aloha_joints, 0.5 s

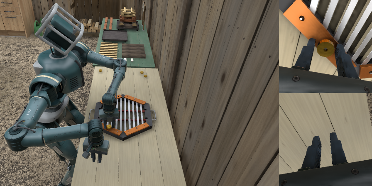R joints 98 88 -95 110 -88 93 -69, 365 -444 140, -1 0 -100, -100 -1 1, 18. L joints 86 -8 -99 86 87 -81 -157, 349 -130 53, 0 0 -100, 95 31 0, 37. Torso joints 376. Base. Camera 584 -1095 1037, -6 81 -59, 99 12 7
[1.508, -0.136, -1.732, 1.507, 1.519, -1.414, -2.743, 0.34, 1.705, 1.535, -1.650, 1.918, -1.541, 1.624, -1.196, 0.16, 0.376, 0.000, 0.000, 0.000]

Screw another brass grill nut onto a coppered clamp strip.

[1.633, 0.051, -1.649, 1.689, 1.623, -1.488, -2.388, 0.44, 1.704, 1.534, -1.639, 1.916, -1.537, 1.634, -1.196, 0.16, 0.372, 0.000, 0.000, 0.000]
